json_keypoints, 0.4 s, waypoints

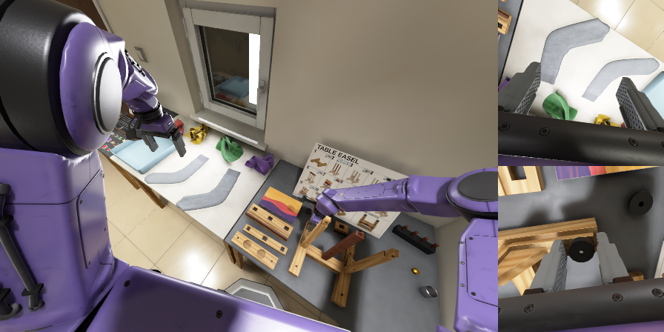R 459 -189 64, 0 1 -100, 96 -27 0, 39. L 446 370 405, 0 0 -100, 0 100 0, 94. Base. Camera 125 18 788, 63 15 -77, 23 -97 0
{"right": {"points": [458.6, -189.4, 184.4, 430.4, -180.8, 64.4, 487.1, -196.6, 64.4]}, "left": {"points": [446.3, 369.8, 524.7, 446.3, 426.8, 404.6, 446.3, 312.8, 404.7]}, "base": [0.0, 0.0, 0.000]}

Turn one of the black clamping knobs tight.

{"right": {"points": [459.0, -189.2, 184.2, 438.3, -208.8, 64.0, 480.3, -167.6, 64.4]}, "left": {"points": [446.4, 369.9, 524.6, 446.5, 426.9, 404.6, 446.5, 312.9, 404.6]}}
